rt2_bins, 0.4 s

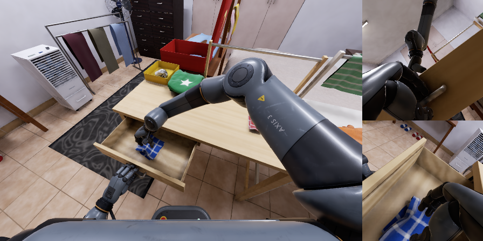R 453 181 723, -12 -12 -99, 39 91 -16, 45, tips 16 16 124, 26 77 125, 6 77 125, -15 77 121. L 311 219 701, 74 -36 -57, -52 23 -82, 22, tips 17 -27 124, 25 -66 125, 6 -66 125, -14 -66 121. Base. Head 0 50. Camera 127 0 1308, 64 0 -77, 0 -100 0

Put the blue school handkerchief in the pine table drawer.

0 125 127 106 127 128 127 137 128 128 128 128 128 128 128 128 128 128 128 128 128 128 128 128 128 128 194 128 128 128 128 128 128 128 128 128 128 128 128 128 128 128 128 128
